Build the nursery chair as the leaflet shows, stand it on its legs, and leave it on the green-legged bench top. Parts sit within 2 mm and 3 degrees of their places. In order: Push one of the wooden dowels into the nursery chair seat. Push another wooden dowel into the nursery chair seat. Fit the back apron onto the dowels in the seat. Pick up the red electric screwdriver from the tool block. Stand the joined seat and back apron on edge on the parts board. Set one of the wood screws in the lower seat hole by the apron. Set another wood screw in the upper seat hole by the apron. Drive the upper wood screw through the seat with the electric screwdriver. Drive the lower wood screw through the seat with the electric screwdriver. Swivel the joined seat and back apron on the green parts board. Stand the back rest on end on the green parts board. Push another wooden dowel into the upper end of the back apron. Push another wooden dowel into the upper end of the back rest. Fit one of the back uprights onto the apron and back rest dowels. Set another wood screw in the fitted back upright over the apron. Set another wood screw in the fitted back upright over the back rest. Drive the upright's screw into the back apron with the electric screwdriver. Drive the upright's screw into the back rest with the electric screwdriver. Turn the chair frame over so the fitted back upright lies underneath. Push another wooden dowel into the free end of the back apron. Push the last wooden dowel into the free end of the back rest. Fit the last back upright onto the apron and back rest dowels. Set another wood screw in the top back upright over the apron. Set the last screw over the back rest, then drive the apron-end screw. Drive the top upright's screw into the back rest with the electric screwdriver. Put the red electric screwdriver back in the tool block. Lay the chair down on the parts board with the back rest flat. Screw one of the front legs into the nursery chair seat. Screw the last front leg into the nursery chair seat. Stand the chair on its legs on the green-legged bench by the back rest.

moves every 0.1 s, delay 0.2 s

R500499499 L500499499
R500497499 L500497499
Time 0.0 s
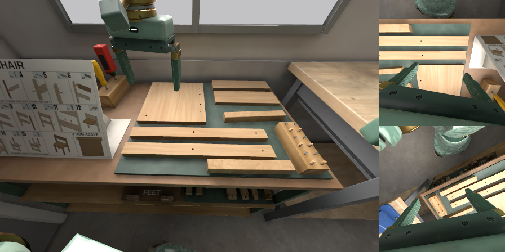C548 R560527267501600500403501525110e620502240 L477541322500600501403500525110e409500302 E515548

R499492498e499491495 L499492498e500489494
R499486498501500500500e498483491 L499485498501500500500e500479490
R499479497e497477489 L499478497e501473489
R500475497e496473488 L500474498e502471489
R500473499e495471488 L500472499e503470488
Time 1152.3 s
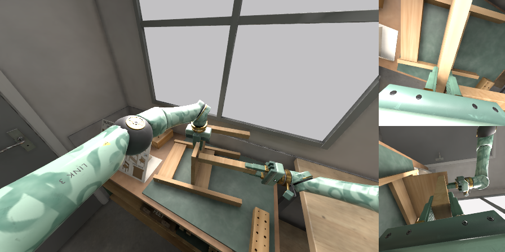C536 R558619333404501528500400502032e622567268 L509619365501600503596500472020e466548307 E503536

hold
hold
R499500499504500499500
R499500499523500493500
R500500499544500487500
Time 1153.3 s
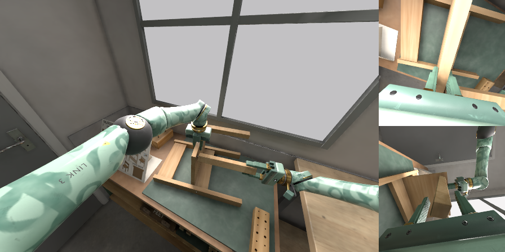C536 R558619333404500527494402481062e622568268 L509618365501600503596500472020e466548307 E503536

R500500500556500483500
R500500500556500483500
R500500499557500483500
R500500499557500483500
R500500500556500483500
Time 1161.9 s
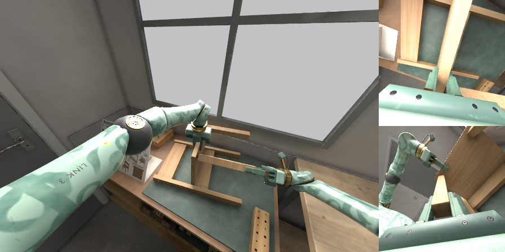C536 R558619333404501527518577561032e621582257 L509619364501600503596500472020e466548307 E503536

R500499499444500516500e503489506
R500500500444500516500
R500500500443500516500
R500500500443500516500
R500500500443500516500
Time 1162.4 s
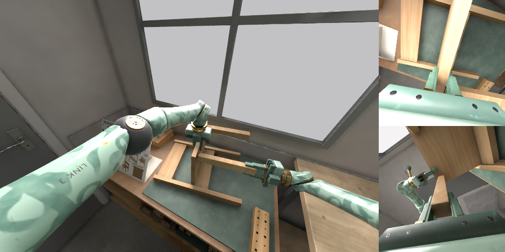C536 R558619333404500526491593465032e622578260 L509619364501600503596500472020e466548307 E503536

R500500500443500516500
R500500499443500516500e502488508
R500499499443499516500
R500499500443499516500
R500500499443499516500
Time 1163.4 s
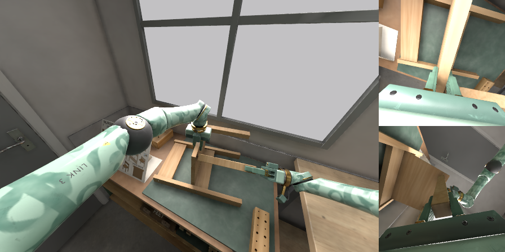C536 R558619333404500528483419444032e622570266 L509619364501600503596500472020e466548307 E503536

R500499500444499517500
R500499499447499516530
R500499499466499511500
hold
hold
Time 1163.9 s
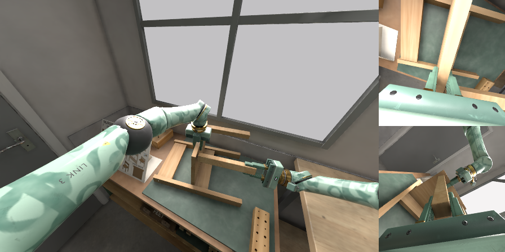C536 R558619333404501528510409540037e622565270 L509619364501600503596500472020e466548307 E503536

R500500500504500499500
R500500500523500493500
R500500499544500487500
R500499499554500483500
R500499500556500483500e502506494
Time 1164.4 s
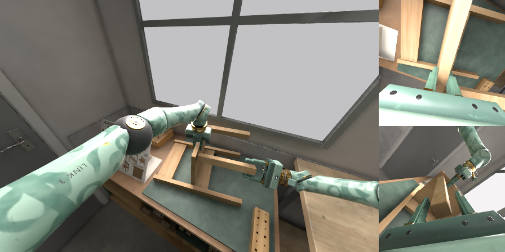C536 R558619333404501527510409539062e621565270 L509619365501600503596500472020e466548307 E503536

R500499500557500483500
R500500500557500483500
R500500499557500483500
R500500499556500483500
R500500499556500483500
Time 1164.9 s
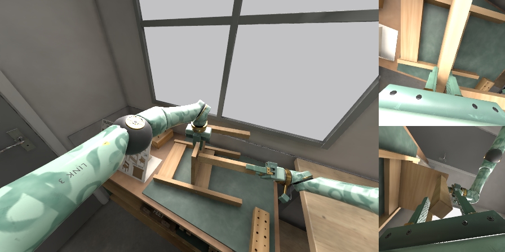C536 R558619333404500527484420443062e622569266 L509618364501600503596500472020e466547307 E503536

R500500500556500483500
R500500500557500483500e499506496
R500500499557500483500
R500500499557500483500
R500501500556500483500
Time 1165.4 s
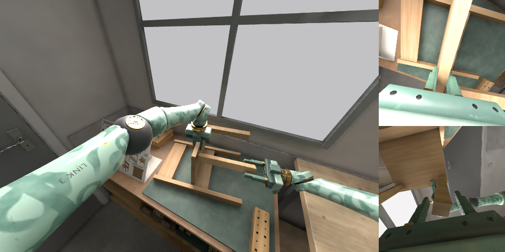C536 R558619333404501527474513404062e622574263 L509619365501600503596500472020e466548307 E503536

R500500500556500483500
R500500500557500483500
R500500499557500483500
R500500500556500483500e499506496
R500499500556500483500
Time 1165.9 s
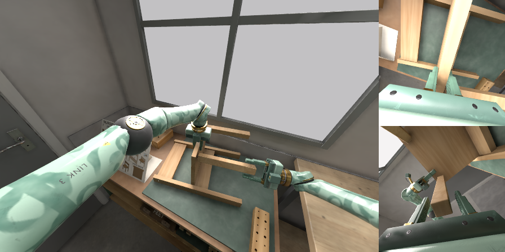C536 R558619333404501527492594466062e622578259 L509619365501600503596500472020e466548307 E503536

R499499500556499484500
R499500499557499484500
R500500499553500484460
R500500500534500490460
R500500500513500496460
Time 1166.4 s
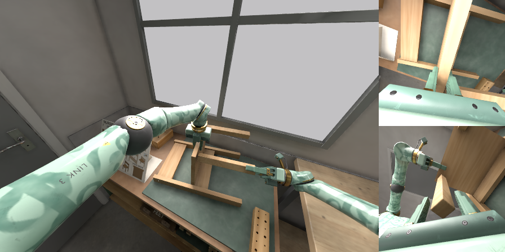C536 R558619333404501527518576562062e621582257 L509619365501600503596500472020e466548307 E503536

R500499500502500500490
R499499499500500500490
R499499499500500500490
hold
hold
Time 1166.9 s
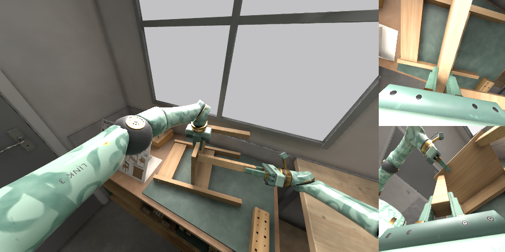C536 R558619333404502527524552582032e620584255 L509619365501600503596500472020e466548307 E503536

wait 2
R500499500477500507500
R499499500454500514500
R500499500443500517500e504489507
R499499499443500517500
R500499500443500516500
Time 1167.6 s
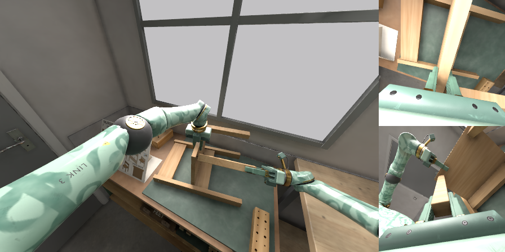C536 R558619333404501527518577562032e621583256 L509619364501600503596500472020e466548307 E503536

R500499500443500516500
R500500500443500516500
R500500500443500516500
R500500500443500516500e502488507
R500500499443500516500
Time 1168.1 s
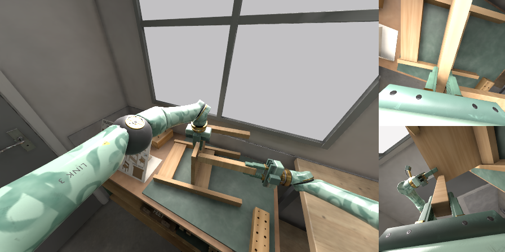C536 R558619333404500526491593464032e622578259 L509618364501600503596500472020e466547307 E503536

R500499500443500516500
R500500500443500516500
R500500500443499516500
R500500499443499516500
R499499499444499516500
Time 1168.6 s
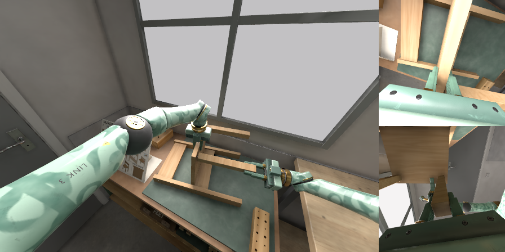C536 R558619333404500527473512404032e622574263 L509619365501600503596500472020e466548307 E503536

R499499499444499516500e500488509
R500499499443499516500
R500499499443499517500
R499500499443499517500
R499499499443499517500
